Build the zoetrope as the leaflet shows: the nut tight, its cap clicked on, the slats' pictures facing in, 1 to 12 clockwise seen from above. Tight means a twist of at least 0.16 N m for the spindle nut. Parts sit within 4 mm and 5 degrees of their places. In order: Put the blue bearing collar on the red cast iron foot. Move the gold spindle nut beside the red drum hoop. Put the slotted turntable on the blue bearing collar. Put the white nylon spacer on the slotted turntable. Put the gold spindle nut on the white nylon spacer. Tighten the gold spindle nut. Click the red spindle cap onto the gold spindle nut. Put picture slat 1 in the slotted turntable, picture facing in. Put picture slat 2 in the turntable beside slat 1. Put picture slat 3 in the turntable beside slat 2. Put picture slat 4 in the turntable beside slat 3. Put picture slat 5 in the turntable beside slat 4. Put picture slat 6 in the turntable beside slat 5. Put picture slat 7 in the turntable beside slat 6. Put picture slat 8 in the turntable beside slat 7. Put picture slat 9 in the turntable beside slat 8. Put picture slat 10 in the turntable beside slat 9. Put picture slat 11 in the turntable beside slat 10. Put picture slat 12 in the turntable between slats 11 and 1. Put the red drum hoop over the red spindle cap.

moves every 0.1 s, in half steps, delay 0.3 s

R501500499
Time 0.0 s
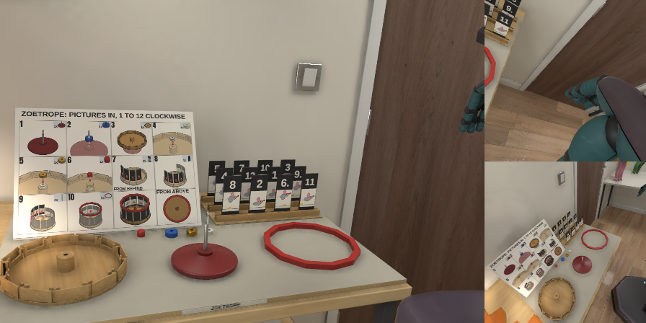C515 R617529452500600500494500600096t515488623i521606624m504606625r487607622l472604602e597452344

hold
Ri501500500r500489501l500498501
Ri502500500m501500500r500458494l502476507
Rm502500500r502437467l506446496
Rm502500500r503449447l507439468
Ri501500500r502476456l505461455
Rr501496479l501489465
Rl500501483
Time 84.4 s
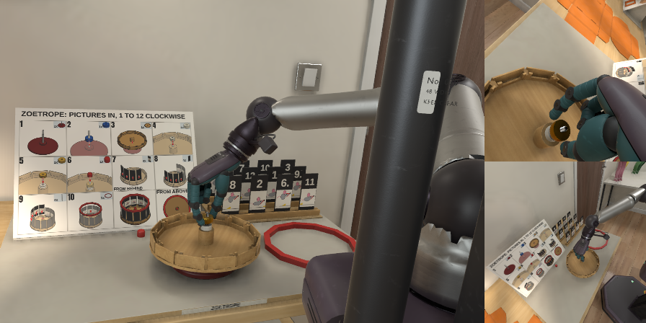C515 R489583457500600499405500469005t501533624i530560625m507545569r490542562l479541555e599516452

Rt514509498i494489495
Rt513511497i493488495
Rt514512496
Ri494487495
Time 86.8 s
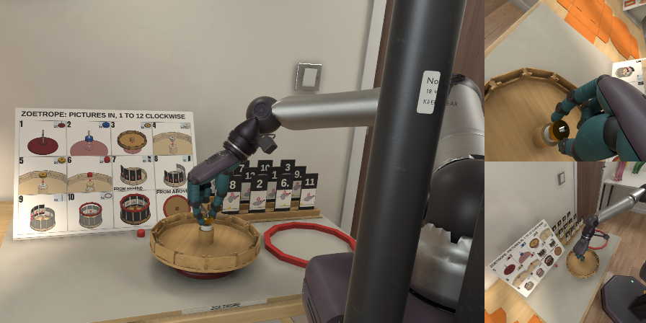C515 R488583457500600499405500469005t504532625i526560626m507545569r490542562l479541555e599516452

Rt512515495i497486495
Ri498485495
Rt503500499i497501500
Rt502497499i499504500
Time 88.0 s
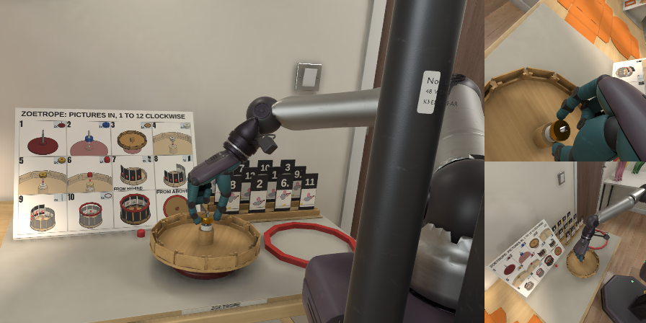C515 R489583457500600499405500469015t508525624i524566626m507545569r490542562l479541555e599516452

Rt511514497i492485495
Rt512510499i493489496
Rt513510498
Ri494489495
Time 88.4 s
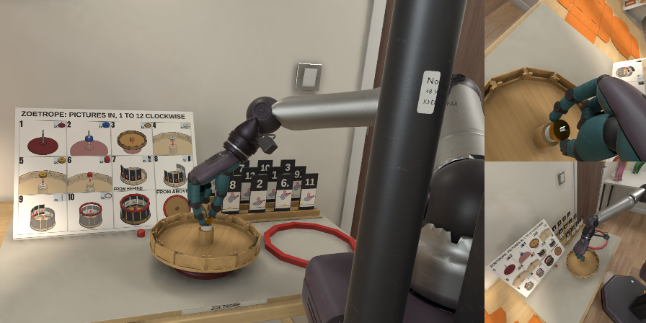C515 R489583457500600499405500469002t502534624i529558625m507545569r490542562l479541555e599516452

R501500499t513512497
Rt513513496i494488495
Rt514514495i495487494
Ri495486495
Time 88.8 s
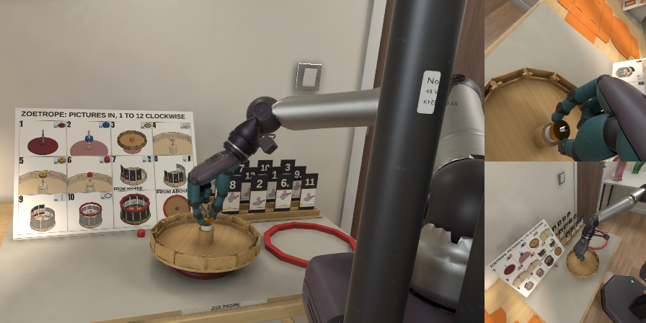C515 R489583457500600499405500469005t505532624i526560626m507545569r490542562l479541555e599516452

hold
Rt509517495
Rt502498500i498502500
Rt501495500i498505500
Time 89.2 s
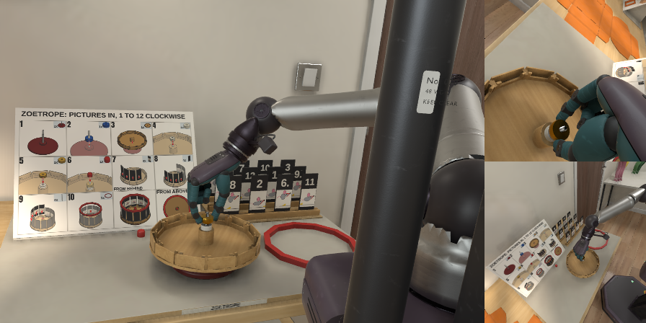C515 R489583457500600499405500469010t511529624i519563626m507545569r490542562l479541555e599516453

Rt499496500i501505500
Rt494498500i506502500
Rt488503500i512498500
Rt485506499i513494499
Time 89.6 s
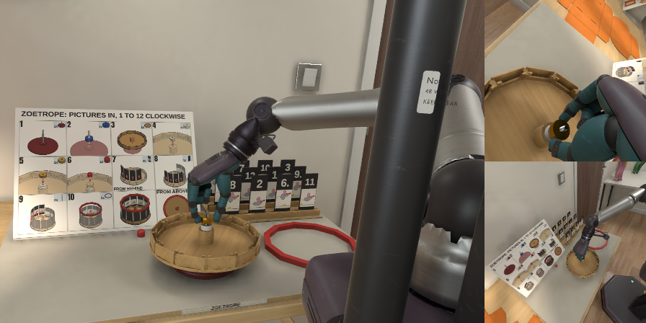C515 R489583457500600499405500469014t516526625i515565626m507545569r490542562l479541555e599516453

Rt490508499i510493499
Rt499510499i502491499
Rt507513499i495487498
Rt511515498i492485496
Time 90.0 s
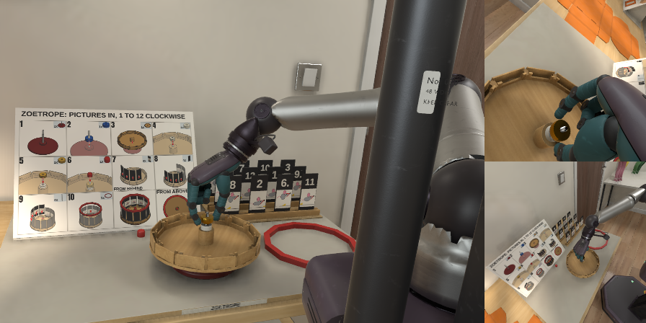C515 R489583457500600499405500469013t505527625i527565626m507545569r490542562l479541555e599516452

Rt513510499i494489496
Ri494489495
Rt513510497i494489495
Ri493489495
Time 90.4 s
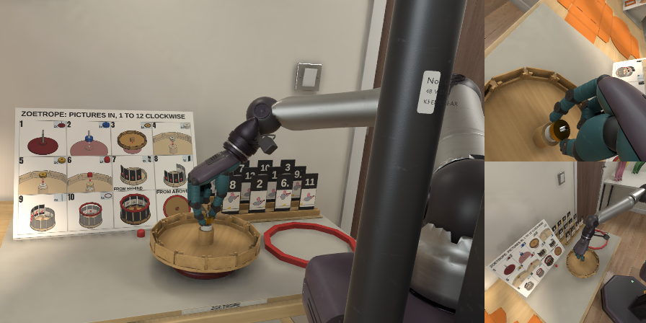C515 R489583457500600499405500469002t503534624i528558626m507545569r490542562l479541555e599516452

Rt513512496i493488495
Rt513513496i494487495
Rt512515495i495486495
Rt512516495
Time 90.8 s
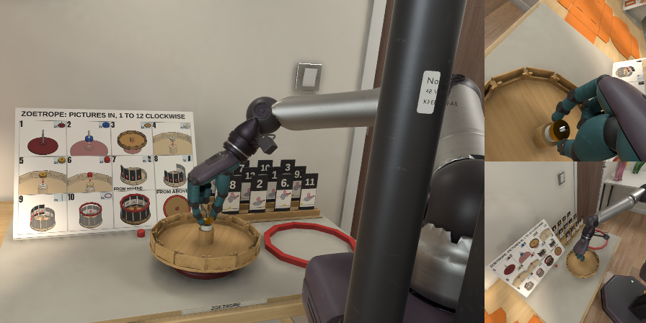C515 R489583457500600499405500469006t506531624i525560626m507545569r490542562l479541555e599516452

hold
Rt503500500i498502500
Rt501497499i498505499
Rt500496499i499505499
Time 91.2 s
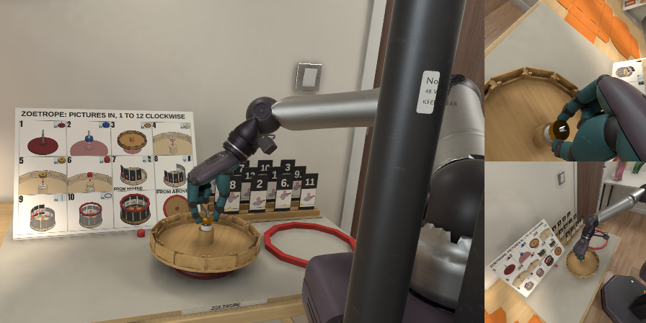C515 R488583457500600499405500469010t513528625i517563626m507545569r490542562l479541555e599516453

Rt496498500i504503500
Rt490501500i510499500
Rt486505500i514495500
Rt487507500i512493500
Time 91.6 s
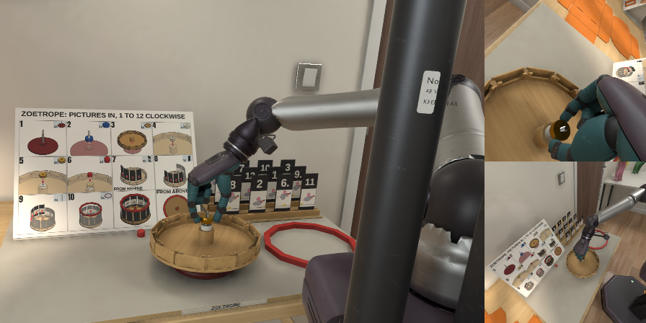C515 R489583457500600499405500469016t516525624i515567625m507545569r490542562l479541555e599516452

Rt495508500i505492500
Rt504512499i497489498
Rt511515498i493485496
Rt513510499i493488496
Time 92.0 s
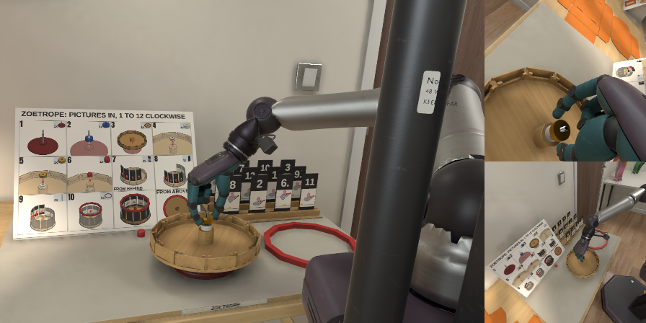C515 R489583457500600499405500469011t502528624i529564625m507545569r490542562l479541555e599516452

hold
Rt512510498
Rt513511497i494489495
Rt513512496i493489495
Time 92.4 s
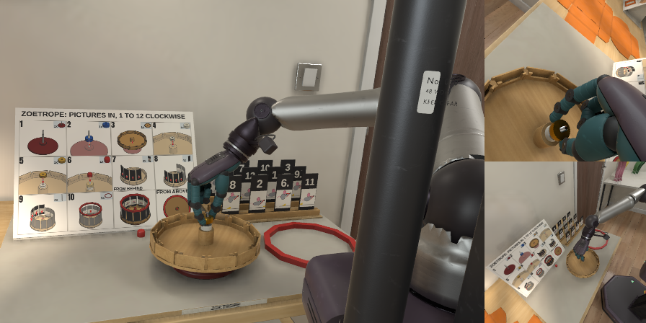C515 R489583457500600499405500469002t503534624i529558625m507545569r490542562l479541555e599516452

Rt513513495
Rt513514495i494487495
hold
Rt511516495i497485495
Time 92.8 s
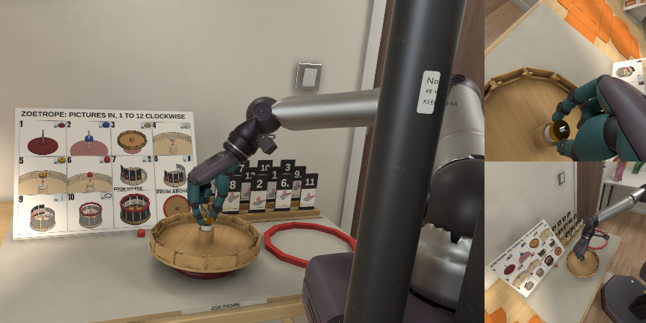C515 R489583457500600499405500469007t506531625i525560626m507545569r490542562l479541555e599516453

Rt504500500i496501500
Rt503498500i498503500
Rt502496499i499505499
Rt499497499i502504499
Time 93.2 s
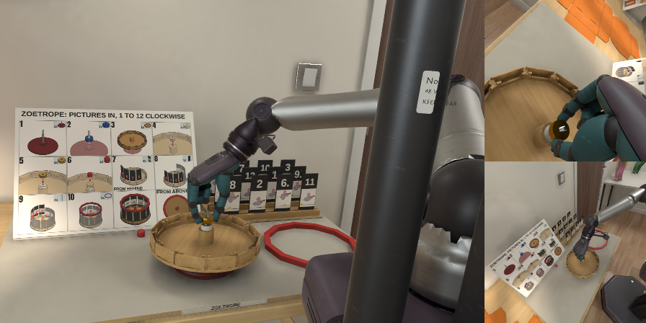C515 R488583457500600499405500469011t514528625i517563626m507545569r490542562l479541555e599516453

Rt493499500i508501500
Rt487503500i513497500
Rt485507500i513493500
Rt491508500i508493500
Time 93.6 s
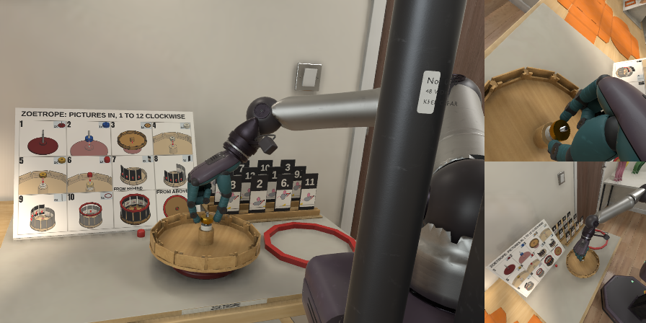C515 R489583457500600499405500469016t516525624i516567625m507545569r490542562l479541555e599516452

Rt501511500i500490499
Rt509514499i494486497
Rt511515497i492485495
Rt512510498i493489496
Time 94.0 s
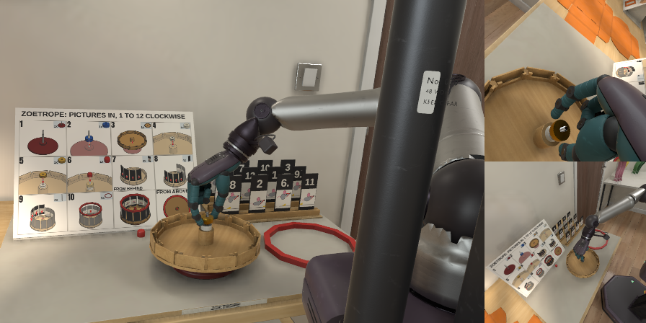C515 R489583457500600499405500469009t500530624i531562625m507545569r490542562l479541555e599516452

Rt513509498
Ri494489495
Rt513511497i494489495
Rt513513496i494488495
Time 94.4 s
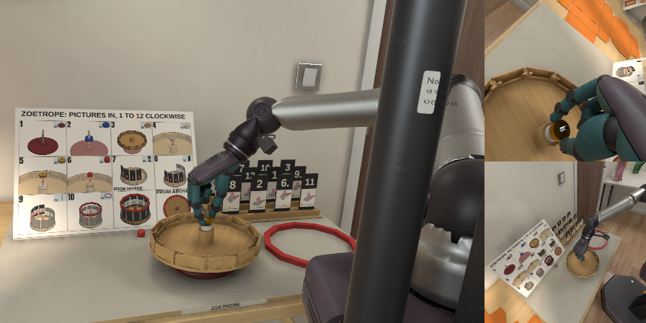C515 R489583457500600499405500469003t503534624i527558626m507545569r490542562l479541555e599516452

Rt513514495i494487495
Rt512515495
Ri497486495
Rt509517495
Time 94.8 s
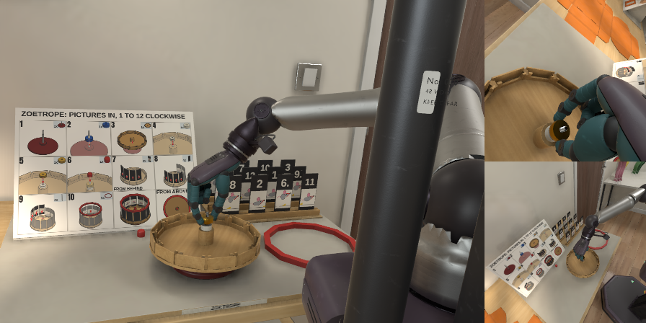C515 R489583457500600499405500469008t508530625i523561626m507545569r490542562l479541555e599516453

Rt503499499i497502499
Rt502496499i498505499
Rt500496500i500505500
Rt495498500i505503500
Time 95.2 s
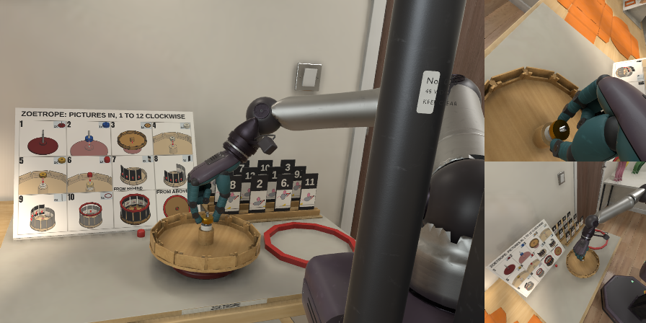C515 R489583457500600499405500469011t515528625i517563626m507545569r490542562l479541555e599516453

Rt489502500i511499500
Rt485506500i514495500
Rt489508500i511493500
Rt497509499i504491499
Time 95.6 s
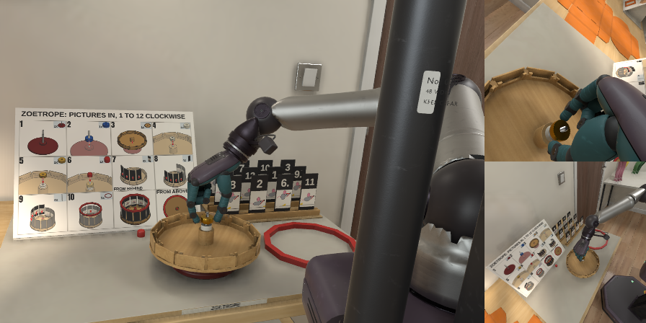C515 R489583457500600499405500469017t513524624i518568625m507545569r490542562l479541555e599516452

Rt506513499i496487498
Rt511515498i492485496
Rt512510499i493489496
Rt512509499
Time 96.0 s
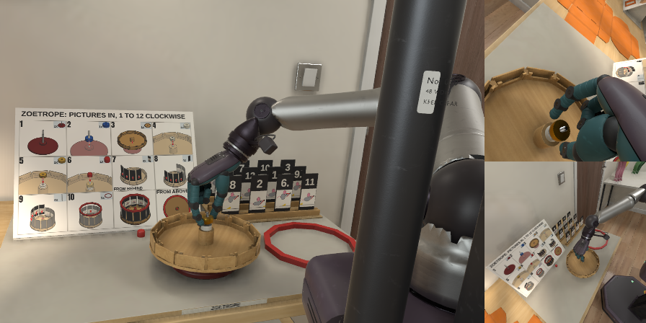C515 R489583457500600499405500469006t501531624i531561625m507545569r490542562l479541555e599516452

Rt513510498i494489496
Rt513511497i494489495
Rt513512496i493489495
Rt513513495
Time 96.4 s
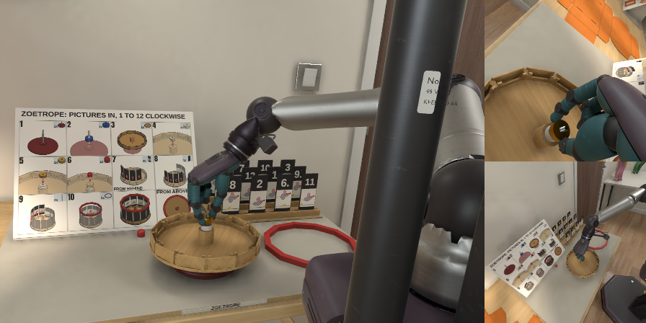C515 R489583457500600499405500469004t504533625i527559625m507545569r490542562l479541555e599516452

Ri494487495
Rt511516495
hold
Rt503500500i497501500
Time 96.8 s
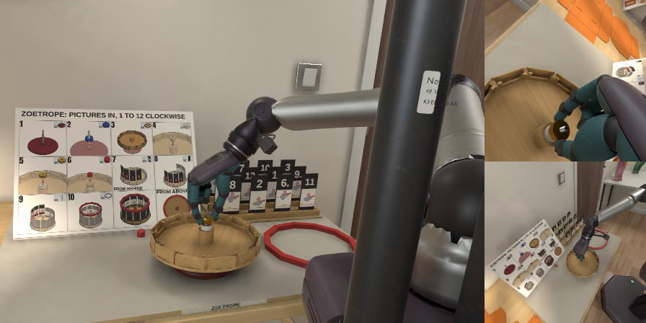C515 R489583457500600499405500469009t510529624i521562626m507545569r490542562l479541555e599516453

Rt501497499i498504500
Rt501496499i499505500
Rt497498499i503504499
Rt491500500i509501500
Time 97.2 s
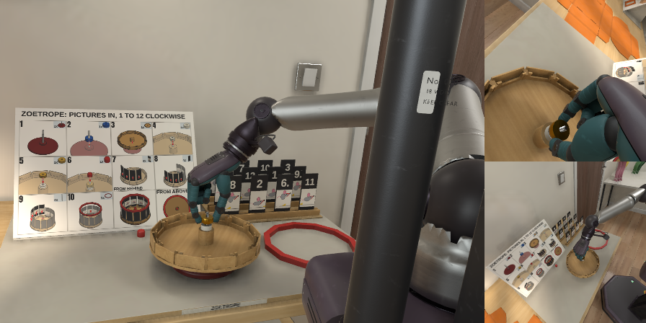C515 R489583457500600499405500469011t515528625i516563626m507545569r490542562l479541555e599516453

Rt486504500i513496500
Rt486507500i513493500
Rt493508500i506492500
Rt503511499i499489498
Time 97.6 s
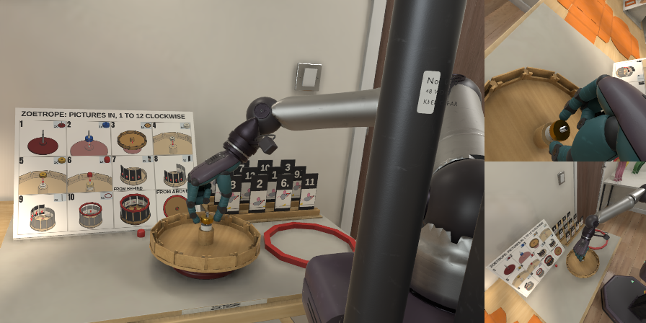C515 R489583457500600499405500469016t510525624i521568625m507545569r490542562l479541555e599516452

Rt510515498i493486496
Rt511514498i492486495
Rt513509499i494489496
Ri494489496
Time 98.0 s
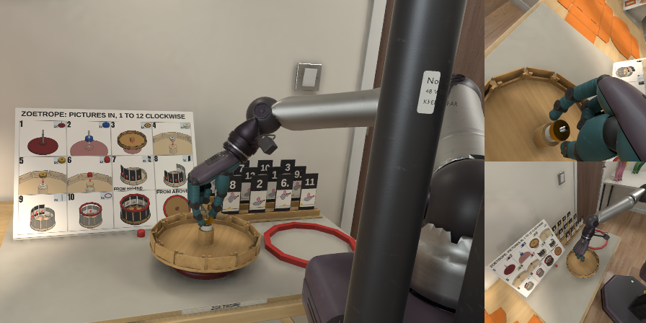C515 R489583457500600499405500469004t501533624i530559625m507545569r490542562l479541555e599516452

Rt513510497
Rt513511497i494488495
Rt513513496i494488495
Rt513514495i494487494
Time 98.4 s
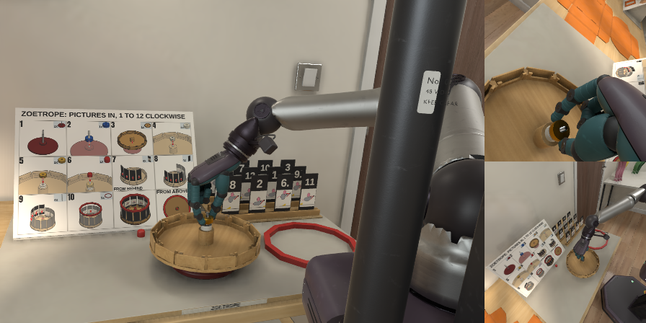C515 R489583457500600499405500469005t505532625i526559626m507545569r490542562l479541555e599516453

Ri495486495
Rt510516495i496485495
hold
Rt502498500i498503500
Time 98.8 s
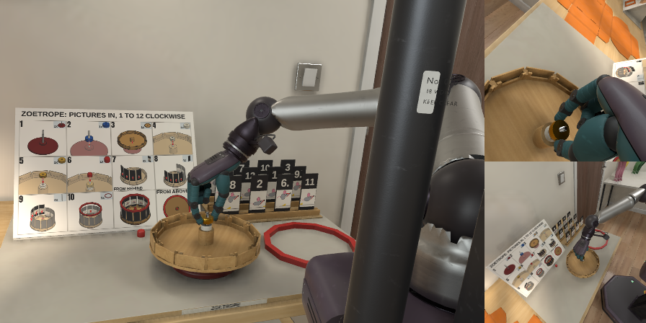C515 R489583457500600499405500469009t511529625i520562626m507545569r490542562l479541555e599516453

Rt501496499i500505499
Rt499496499i502505499
Rt494498500i507502500
R501500499t488502500i512498500
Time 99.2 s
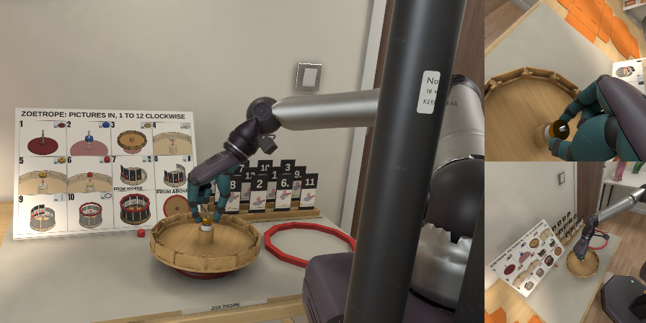C515 R489583457500600499405500469011t516528625i515563626m507545569r490542562l479541555e599516453

Rt485506500i513494500
Rt489508500i509493500
Rt498510499i501491499
Rt508514499i495487497
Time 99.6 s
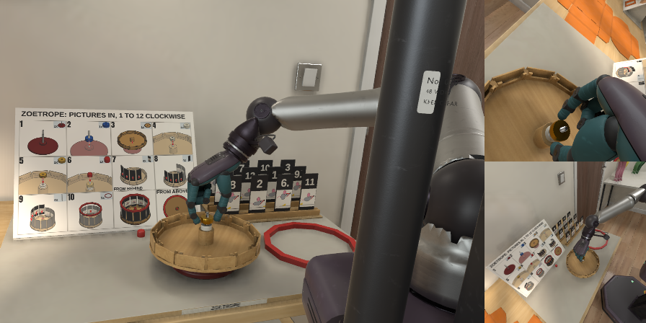C515 R489583457500600499405500469016t510525624i522567625m507545569r490542562l479541555e599516452

Rt512515498i493485496
Rt513509499i494489497
Ri494489496
Rt513509498i493489495
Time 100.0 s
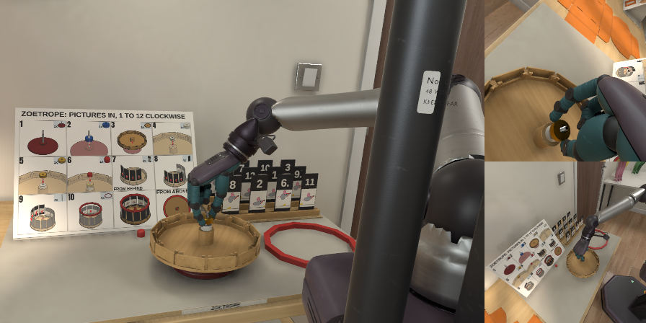C515 R489583457500600499405500469002t502534624i529558625m507545569r490542562l479541555e599516453

Rt512511497
Rt513512496i494488495
Rt513514495i494488494
Ri494487495
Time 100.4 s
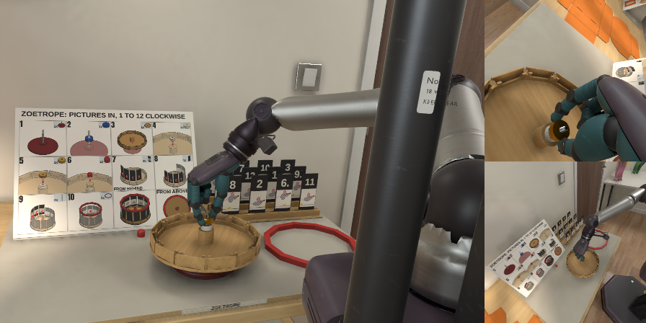C515 R488583457500600499405500469005t505532625i527559626m507545569r490542562l479541555e599516453

Rt511516495
Rt509517495i498485495
Rt503499500i497502500
Rt502496500i498504500
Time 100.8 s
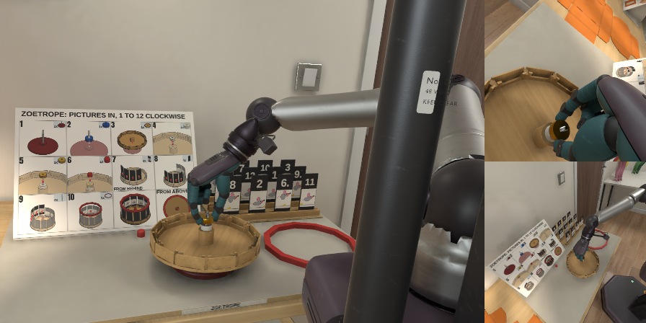C515 R489583457500600499405500469009t511529624i520562625m507545569r490542562l479541555e599516453

Rt501496499i500505500
Rt496498499i504503500
Rt490501500i510500500
Rt486505500i514496500
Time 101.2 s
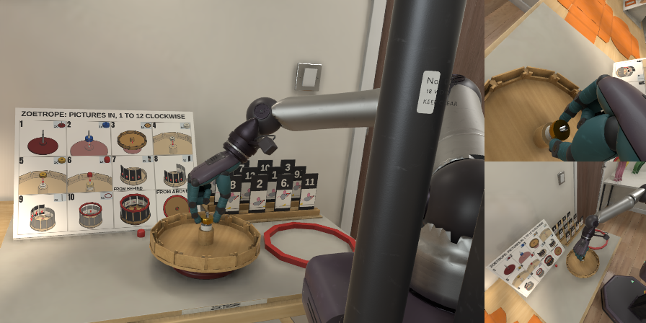C515 R489583457500600499405500469013t515527625i515565626m507545569r490542562l479541555e599516453

Rt487507500i512494500
Rt495509500i505492499
Rt504512499i497488497
Rt511515498i493485496
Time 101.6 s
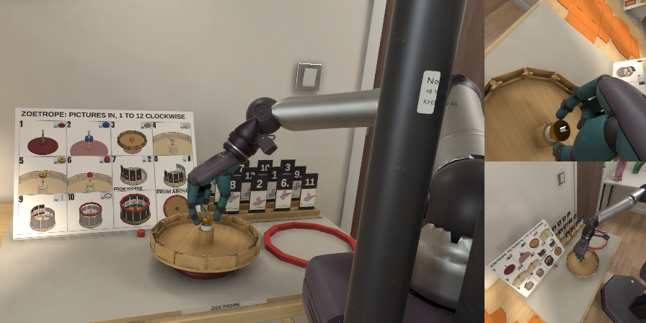C515 R489583457500600499405500469013t504527624i527565626m507545569r490542562l479541555e599516453

Rt513510499i493488497
Rt513509499
Rt513509498i494489495
Rt512511497i494488495
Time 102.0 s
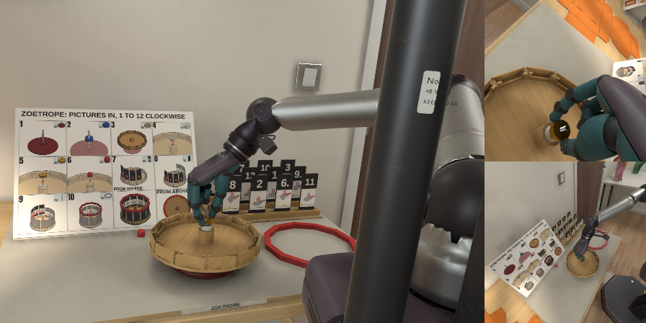C515 R489583457500600499405500469002t502535624i529558625m507545569r490542562l479541555e599516453

Rt512512496i493488494
Rt513513495
Ri494487495
Rt511516495
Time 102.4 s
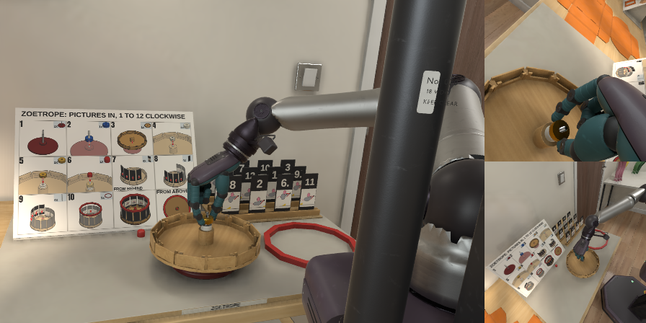C515 R488583457500600499405500469006t506531625i525560626m507545569r490542562l479541555e599516453

hold
Rt503500500i497501500
Rt501498500i498503500
Rt501496499i499505499
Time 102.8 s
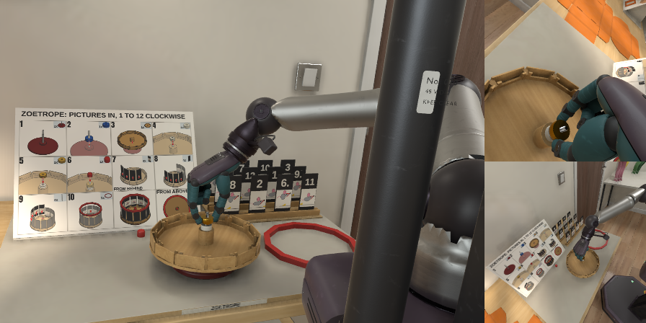C515 R489584457500600499405500469010t513528625i518563626m507545569r490542562l479541555e599516453

Rt499497499i502504499
Rt493499499i508502500
Rt487503500i513497501
Rt486507500i514494500
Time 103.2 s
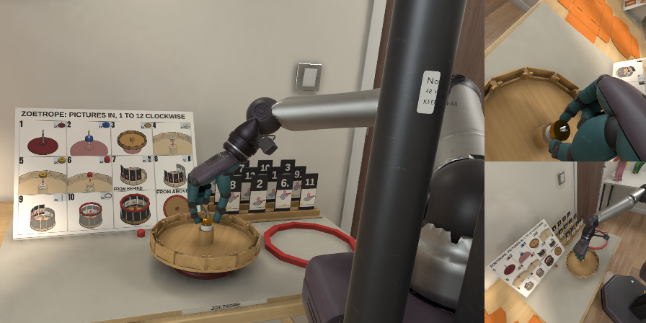C515 R489583457500600499405500469015t516525624i515566625m507545569r490542562l479541555e599516453

Rt491508500i508492499
Rt501511499i500490498
Rt509514499i494486497
Rt511515498i492485496
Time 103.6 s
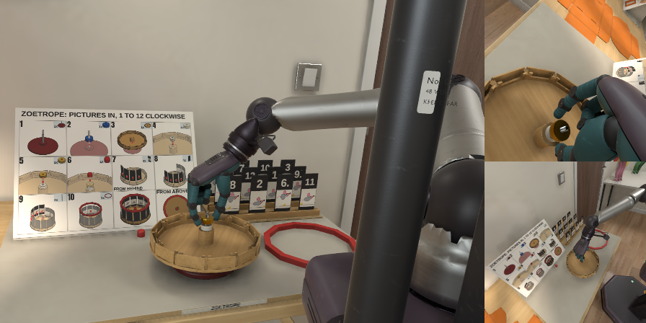C515 R489583457500600499405500469013t504527624i528565626m507545569r490542562l479541555e599516453

Rt512509499i493489496
Rt513509499
Rt514510498i494489495
Rt514511497i494489495
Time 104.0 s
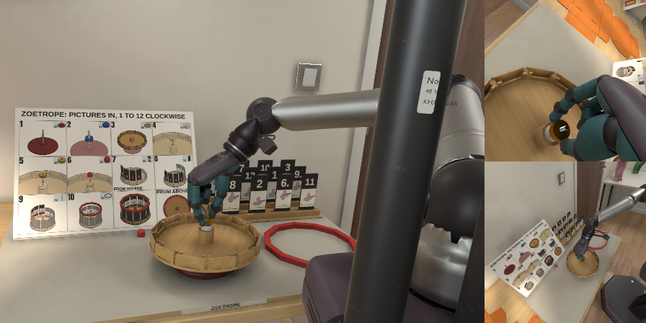C515 R489583457500600499405500469002t502535624i529558625m507545569r490542562l479541555e599516453

Rt514512496i494488495
Rt514513495i494487494
Rt512515495i495486495
Rt511516495i496486495
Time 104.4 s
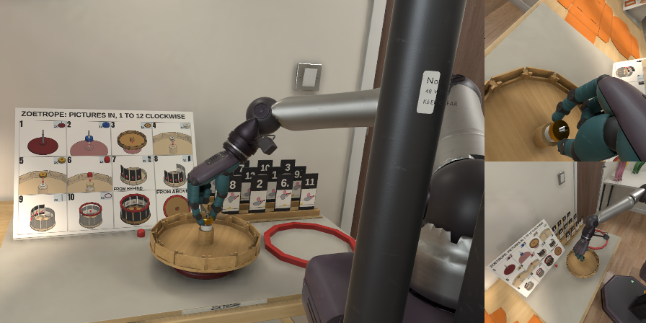C515 R488583457500600499405500469006t505532625i525560626m507545569r490542562l479541555e599516453

hold
Rt502499499i497502500
Rt501496499i499505500
Rt499496499i500505500
